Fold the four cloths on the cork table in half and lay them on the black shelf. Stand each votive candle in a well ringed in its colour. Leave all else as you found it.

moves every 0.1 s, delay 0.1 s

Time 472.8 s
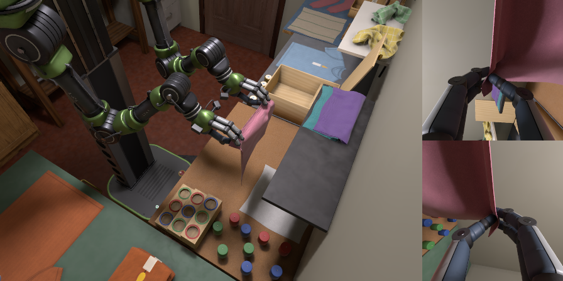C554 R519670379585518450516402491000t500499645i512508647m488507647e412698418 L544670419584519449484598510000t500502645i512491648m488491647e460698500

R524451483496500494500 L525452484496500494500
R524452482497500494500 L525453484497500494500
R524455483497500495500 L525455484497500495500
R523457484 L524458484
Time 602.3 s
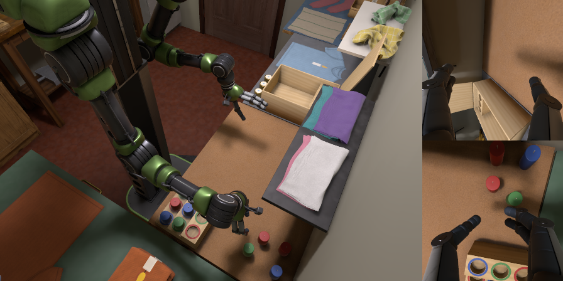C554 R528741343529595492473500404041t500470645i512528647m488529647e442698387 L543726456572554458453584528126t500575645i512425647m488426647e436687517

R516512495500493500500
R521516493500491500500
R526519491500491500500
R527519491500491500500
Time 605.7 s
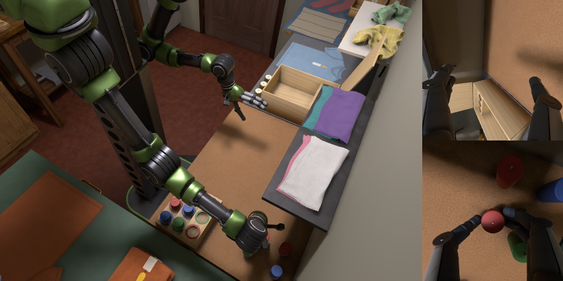C554 R547761336531595497491500400035t500473645i512526647m488525647e462688373 L543726456572554458453584528126t500575645i512425647m488426647e436687518

Rt500499500i500495500m500499500
Rt500499500i500495500
Rt500502500i500499500m500498500
Rt500508498i500498499m500495499
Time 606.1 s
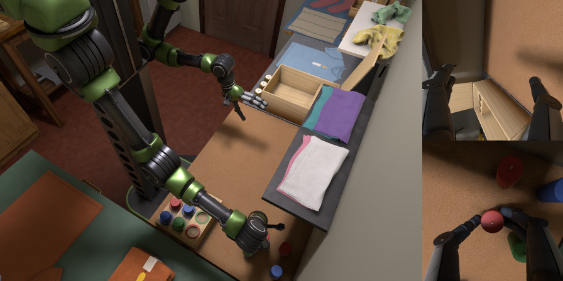C554 R547760336531595497491500400033t500473646i512521647m488525647e462688373 L543726456572554458453584528126t500575645i512425647m488426647e436687518

Rt500511497i500497498m500493498
Ri500495498
Rm500492498
Ri500494499
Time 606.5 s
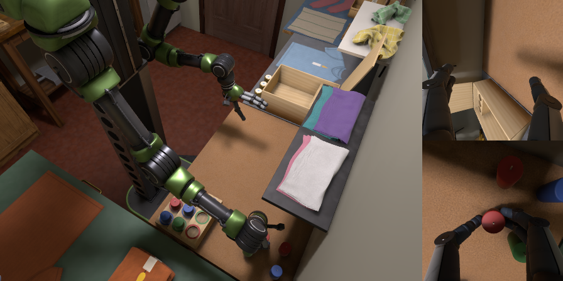C554 R547761336531595497491500400030t500476645i512522646m488525647e462688373 L543726456572554458453584528126t500575645i512425647m488426647e436687518

Rm500491498
hold
Ri500494498
Rt500509498
R500498502
R500493502i500494498m500491497
R497487503
R492481506
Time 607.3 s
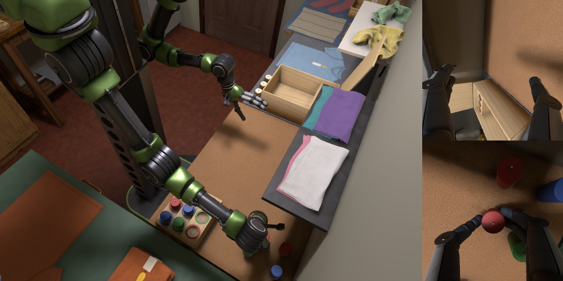C554 R547760336531595497491500400030t500476645i512522646m488524647e462688373 L543726456572554458453584528126t500575645i512425647m488426647e436687518

R484480510
R476481515500501500500
R468484519500503500500
R462487523500504500500t500511497i500493498m500490497
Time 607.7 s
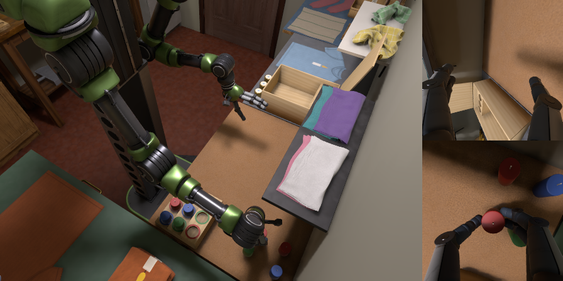C554 R543754338531595497491500400030t500476645i512521646m488524647e457691377 L543726456572554458453584528126t500575645i512425647m488426647e436687518

R459487524500506501500
R460485525500507501500
R462481525500509501500
R464477525500510500500
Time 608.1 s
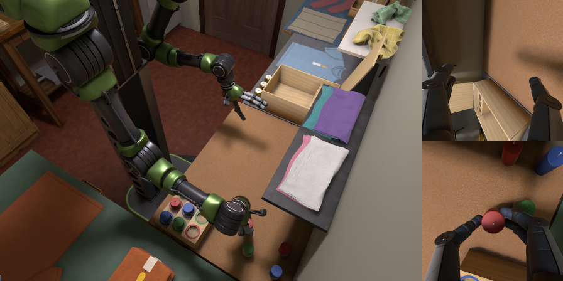C554 R531749345531595496485500401030t500476645i512521646m488524647e444697386 L543726456572554458453584527126t500575645i512425647m488426647e436687518

R465475525500512500500
R465477526500513500500
R464481527500513500500
R463486528500513500500
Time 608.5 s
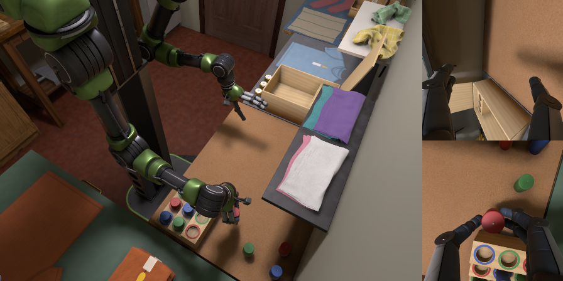C554 R519741353530595492473500404030t500476645i512521646m488524647e431700395 L543726456572554458453584527126t500575645i512425647m488426647e436687517

R461491529500513500500
R459495529500512500500
R458499529500511501500
R459500528500511501500
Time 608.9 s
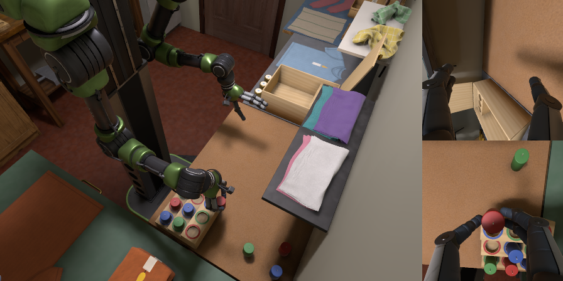C554 R506738361529595487459500409030t500476645i512521646m488524647e417700406 L543726456572554458453584527126t500575645i512425647m488426647e436687517

R461503527500510501500
R463508526500508500500
R469515522500506500500
R477521517500504500500
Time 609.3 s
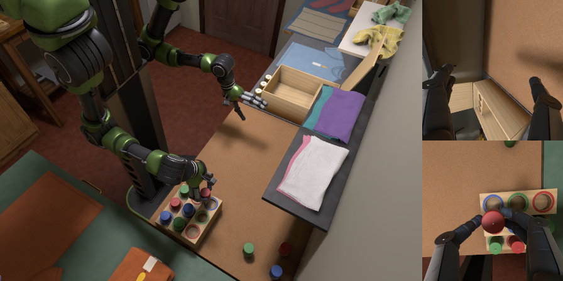C554 R493738369527595484449500414030t500476645i512521646m488524647e402697416 L543726456572554458453584527126t500575645i512425647m488426647e436687517

R486523511
R493522507
R497517504
hold
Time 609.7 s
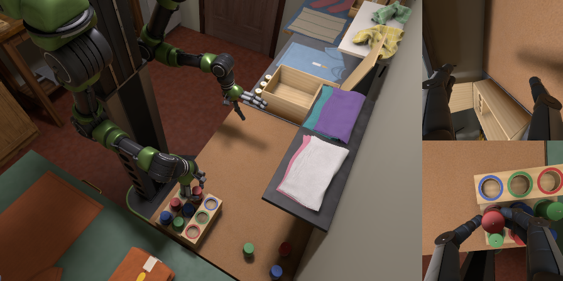C554 R486744373526595484446500416030t500476645i512521646m488524647e394693422 L543726456572554457453584527126t500575645i512425647m488426647e436687517

R501505502
hold
hold
hold
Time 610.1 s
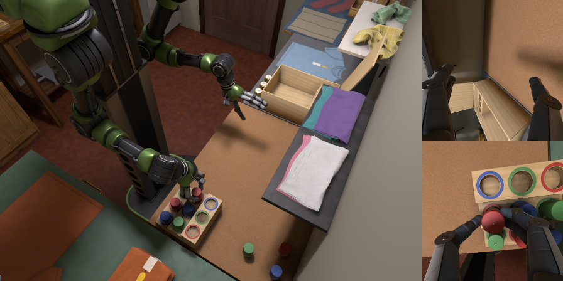C554 R486747374526595484446500416030t500476645i512521646m488524647e394693422 L543726456572554458453584527126t500575645i512425647m488426647e436687517

hold
hold
R503501502
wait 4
R502503501
R503505501
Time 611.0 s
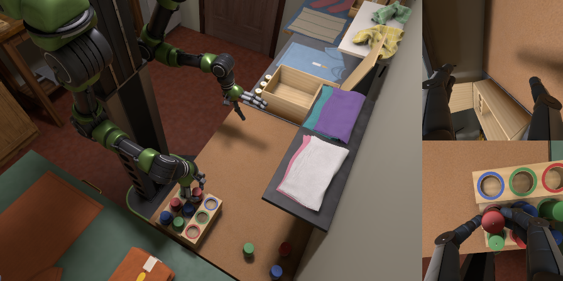C554 R486747374526595484446500416030t500476645i512521646m488524647e394693422 L543726456572554458453584527126t500575645i512425647m488426647e436687517

R503507501
R502508501
R502509502
R501509502
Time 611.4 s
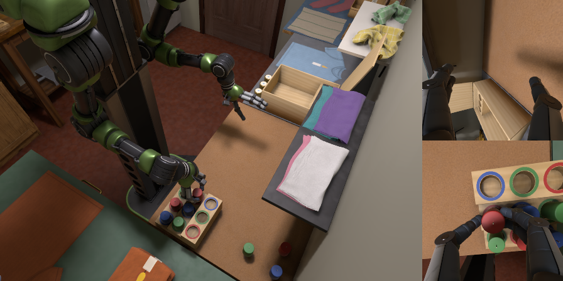C554 R487748373526595484446500416030t500476645i512521646m488524647e395694422 L543726456572554458453584527126t500575645i512425647m488426647e436687517

R501508502
R501508502
R501508502
R502508502
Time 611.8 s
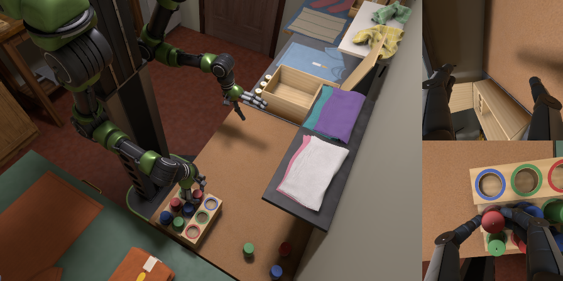C554 R487751373526595484446500416030t500476645i512521646m488524647e395694422 L543726456572554458453584527126t500575645i512425647m488426647e436687517

R502506502
hold
R501500502
hold
hold
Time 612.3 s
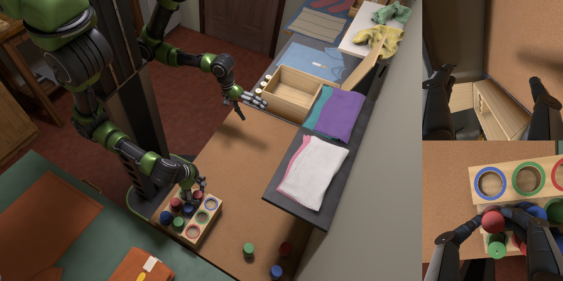C554 R487752373526595484446500416030t500476645i512521646m488524646e395694421 L543726456572554457453584527126t500575645i512425647m488426647e436687517

hold
hold
hold
Rt500508498i500495499m500492498
Rt500503500i500498500m500497500
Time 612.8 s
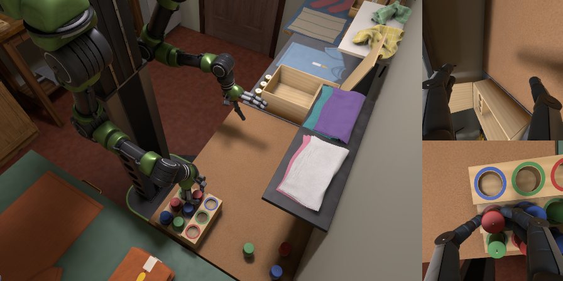C554 R487752373526595484446500416030t500476645i512521646m488524646e395694421 L543726456572554458453584527126t500575645i512425647m488426647e436687517

Rt500499500i500501500m500501500
Rt500498500i500502500m500502500
Rt500497500i500503500m500503500
Rt500497500i500504500m500503500
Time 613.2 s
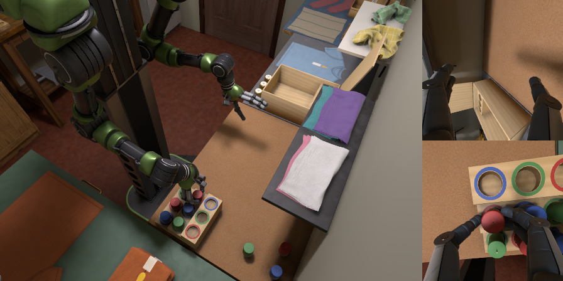C554 R487752373526595484446500416034t500474646i512523646m488526647e395694421 L543726456572554458453584527126t500575645i512425647m488426647e436687517

Ri500503500m500503500
hold
hold
hold
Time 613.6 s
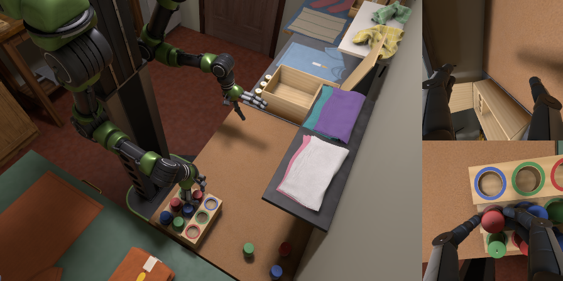C554 R487752373526595484446500416039t500471646i512526646m488528647e395694421 L543726456572554458453584527126t500575645i512425647m488426647e436687518

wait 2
R502497501
R502491501
R502483501
R503478500
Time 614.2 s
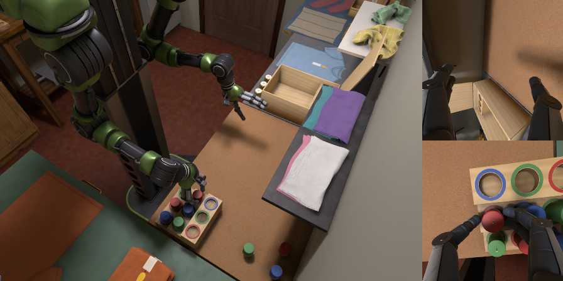C554 R487750373526595484446500416039t500471646i512526646m488529647e395694421 L543726456572554458453584527126t500575645i512425647m488426647e436687518

R509476497499499500500i500502500m500499500
R516478492499497499500
R528483484498495497500t500499500
R537489478498494496500m500501500
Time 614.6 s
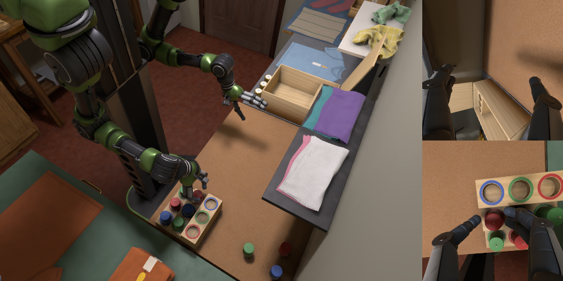C554 R489743372527595483448500415040t500471646i512528647m488528647e396694420 L543726456572554457453584527126t500575645i512425647m488426647e436687517

R542495474498494496500i500501500m500501500
R543500473498494496500
R542504473498493496500
R542507474497493496500
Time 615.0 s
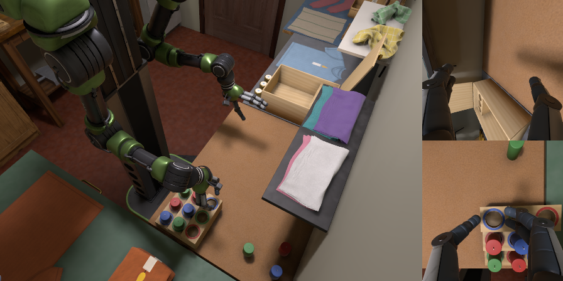C554 R503741363533593484454501411041t500470646i512529647m488529647e408699412 L543726456572554458453584528126t500575645i512425647m488426647e436687518

R542508474497493496500
R542508474498494496500
R542508475498494496500
R542509475498494496500
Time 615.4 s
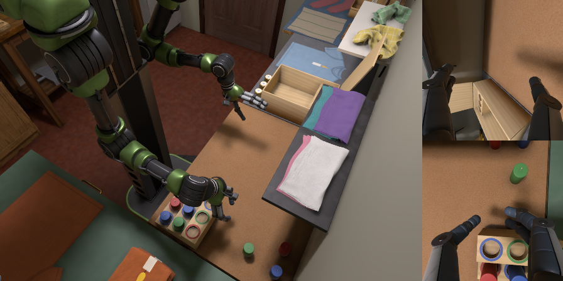C554 R516743354538591484461501408041t500470646i512529647m488529647e420701404 L543726456572554458453584527126t500575645i512425647m488426647e436687517

R542510476498494496500
R542510476498495496500
R542510476498495496500
R542510476498495496500
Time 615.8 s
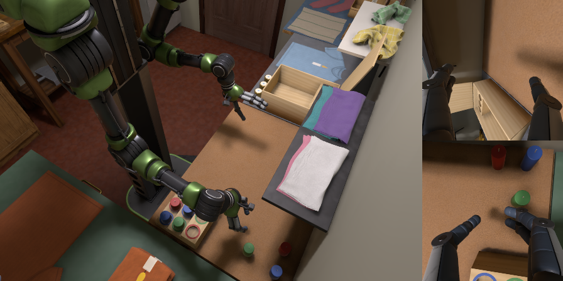C554 R530746346543589485467500406041t500470646i512529647m488529647e432700395 L543726456572554458453584528126t500575645i512425647m488426647e436687517

R542509476498495497500
R542507476498496497500
R543505477
R544504479
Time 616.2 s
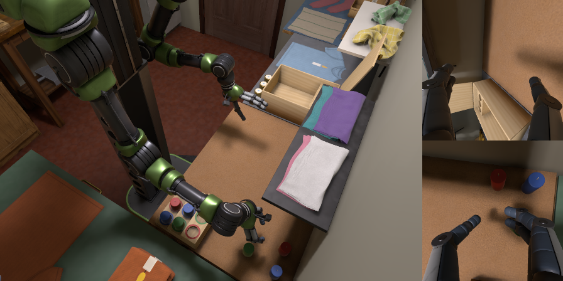C554 R544749338547587486472500404041t500470646i512529647m488529647e444697385 L543726456572554458453584528126t500575645i512425647m488426647e436687517

R543503481
R540503484
R534503486
R527504488500500500500
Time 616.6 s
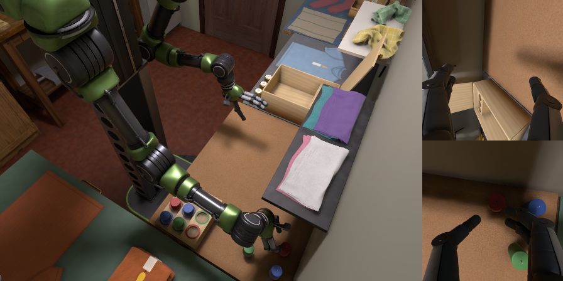C554 R558750331548587486472500404041t500470646i512529647m488529647e457691377 L543726456572554458453584528126t500575645i512425647m488426647e436687518

R519506491
R514507493
hold
R504503499
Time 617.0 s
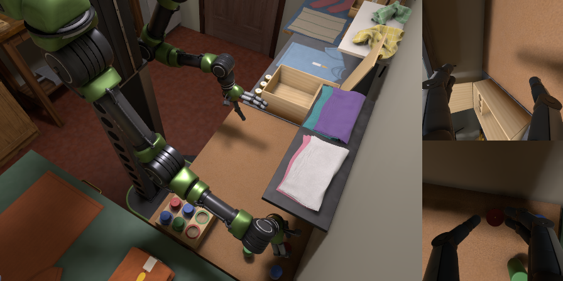C554 R565752328548587486472500404041t500470646i512529647m488529647e466686371 L543726456572554458453584528126t500575645i512425647m488426647e436687518

hold
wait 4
R499500502
R498500502
hold
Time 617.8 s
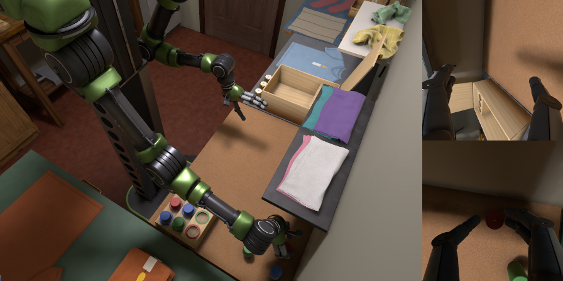C554 R565753327548587486472500404041t500470646i512529647m488529647e467685371 L543726456572554458453584528126t500575645i512425647m488426647e436687518

hold
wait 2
R499503501t500495500i500505500m500504500
R498506500
R498510500m500504500
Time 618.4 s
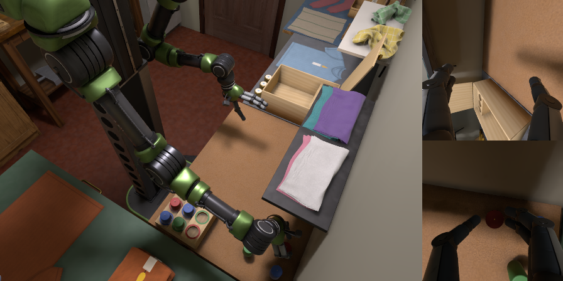C554 R565753327548587486472500404043t500470646i512529647m488530647e467685371 L543726456572554458453584528126t500575645i512425647m488426647e436687518

R498512501500499500500
R499514501
R499515501
R499514501
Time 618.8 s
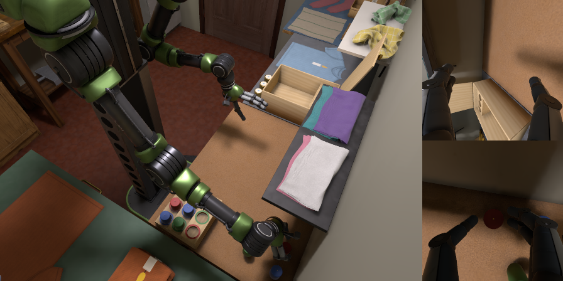C554 R565756327548587486473500404050t500466646i512533647m488533647e467684370 L543726456572554458453584528126t500575645i512425647m488426647e436687518

R499512502
hold
hold
hold
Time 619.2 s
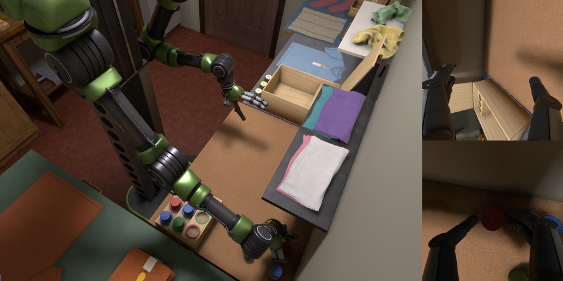C554 R564761327548587486473500404050t500465646i512533647m488533647e469683369 L543726456572554458453584528126t500575645i512425647m488426647e436687518

hold
Rt500505500i500495500m500495500
hold
Rt500505500i500495500m500495500
Rt500505500i500495500m500495500
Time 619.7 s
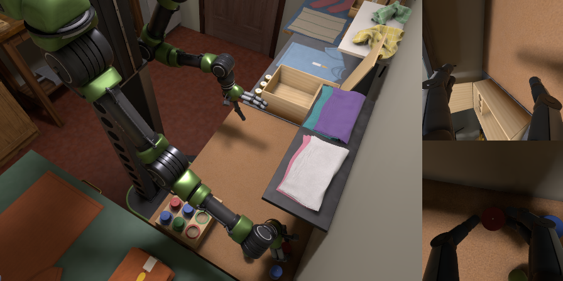C554 R565761327548587486473500404043t500469646i512530647m488530647e469683369 L543726456572554458453584528126t500575645i512425647m488426647e436687518

Rt500505500i500495500m500495500
Rt500505500i500495500m500495500
Rt500505500i500495500m500495500
Rt500501500i500495500m500498500
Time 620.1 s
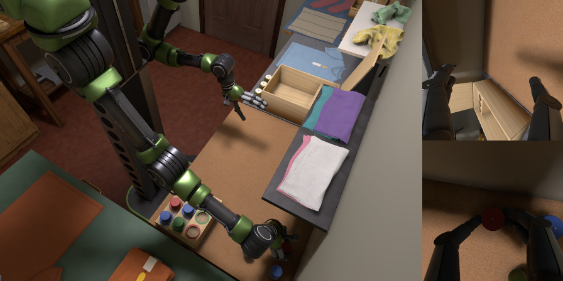C554 R565761327548587486473500404033t500474646i512524647m488525647e469683369 L543726456572554458453584528126t500575645i512425647m488426647e436687518

Rt500502499i500499499
Rt500507498i500496499m500495499
Rt500511497i500494498m500492498
Rt500512496i500492498m500491497
Ri500491498m500490497
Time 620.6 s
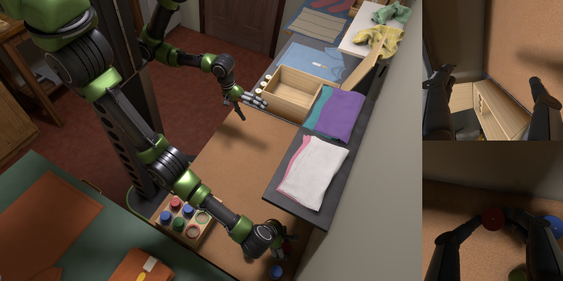C554 R565761327548587486473500404031t500476645i512524646m488524647e469683369 L543726456572554458453584528126t500575645i512425647m488426647e436687518

Rt500511497
hold
hold
R500495502
R499490502
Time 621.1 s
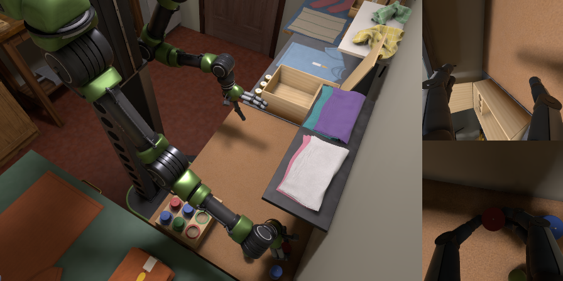C554 R565761327548587486473500404030t500476645i512524647m488524647e469683369 L543726456572554458453584528126t500575645i512425647m488426647e436687518

R496483503
R491478504
R482474506500501500500
R474473507500502500500
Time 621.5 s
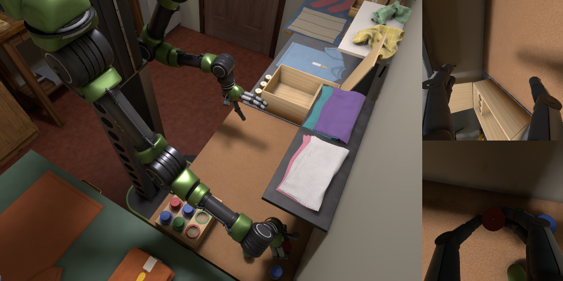C554 R564756327548587486473500404030t500476645i512524647m488524647e466685370 L543726456572554458453584528126t500575645i512425647m488426647e436687518

R466474507500503500500
R460476506500504500500
R456480505500505500500
R454484505500506500500
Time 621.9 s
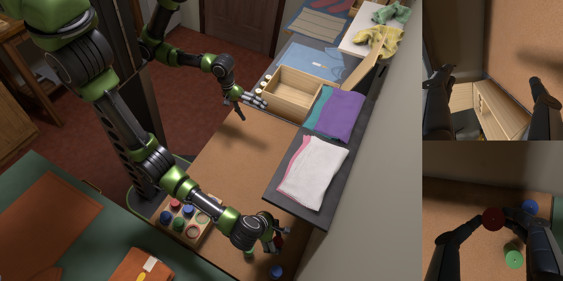C554 R554748329548587485470500405030t500476645i512524647m488524647e456692376 L543726456572554458453584527126t500575645i512425647m488426647e436687518

R453487506500506500500
R452489506500507500500
R452490506500507500500
R451491507499507500500
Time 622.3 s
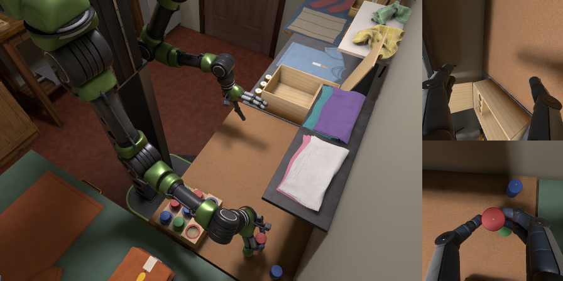C554 R539743330547586482464500407030t500476645i512524647m488524647e443697384 L543726456572554458453584528126t500575645i512425647m488426647e436687517

R452492508499507501500
R452493508500507501500
R452493509500507501500
R451494509500507500500
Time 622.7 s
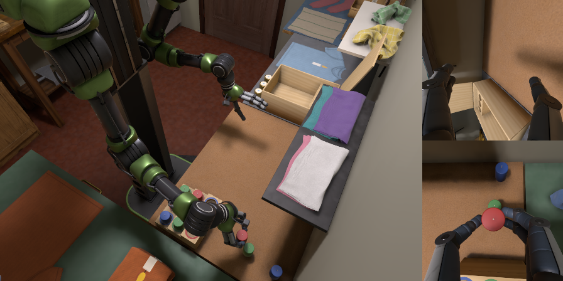C554 R523740331545586478457500410030t500476645i512524647m488524647e432700393 L543726456572554458453584527126t500575645i512425647m488426647e436687517

R452495510500508500500
R452496511500508500500
R452497512500508500500
R452497513500508500500
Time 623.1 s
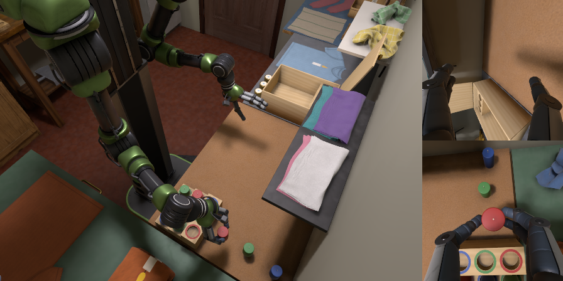C554 R507738334543586475449500414030t500476645i512524647m488524647e422701403 L543726456572554458453584527126t500575645i512425647m488426647e436687517

R455498513500508501500
R458500512500508501500
R464504511499506501500
R471508509
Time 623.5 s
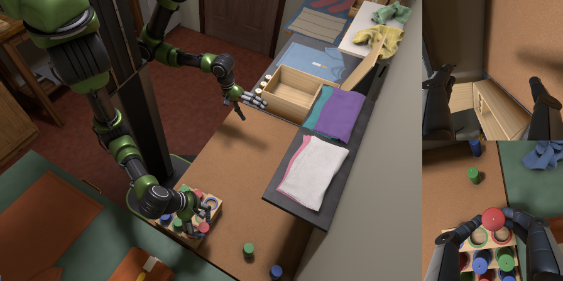C554 R491737337541587471442500419030t500476645i512524647m488524647e415699415 L543726456572554458453584527126t500575645i512425647m488426647e436687517

R481512507500502500500
R489514504
R495511503
hold
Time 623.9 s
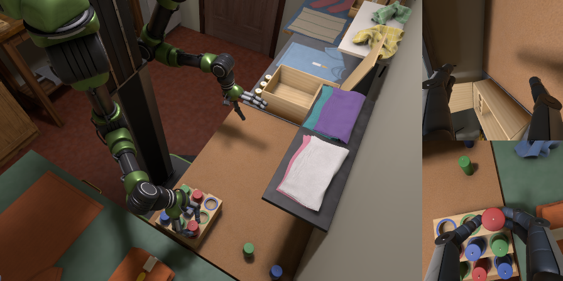C554 R483740339540586470439500421030t500476645i512524647m488524647e413698422 L543726456572554458453584527126t500575645i512425647m488426647e436687517

hold
R501501501499500501500
hold
hold
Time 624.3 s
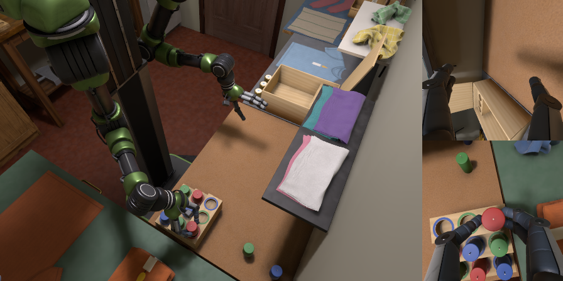C554 R483741339540587470439500421030t500476645i512524647m488524647e413697423 L543726456572554458453584527126t500575645i512425647m488426647e436687517

hold
R502502502
R502504502
R502507502
R501508502
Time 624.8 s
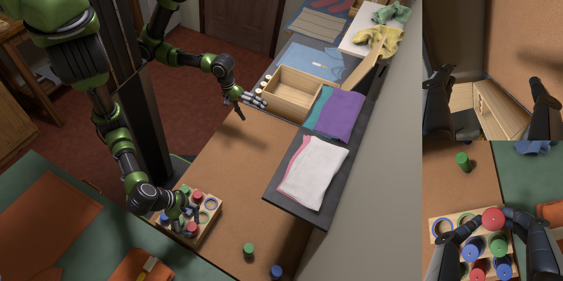C554 R483742339539587469439499421030t500476645i512524647m488524647e412697423 L543726456572554458453584527126t500575645i512425647m488426647e436687517

R501508502
R501508502
R501508502
R501508502
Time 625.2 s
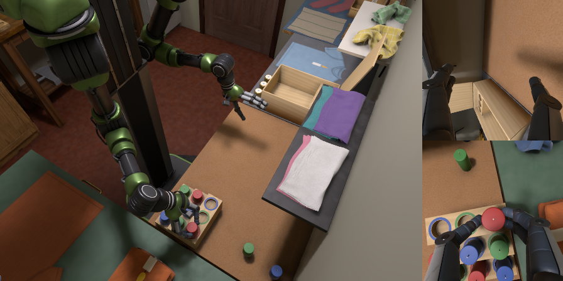C554 R483744339539587469439500421030t500476645i512524647m488524647e412697423 L543726456572554458453584527126t500575645i512425647m488426647e436687517

R501508502
R501508502
R502507501
R502505501
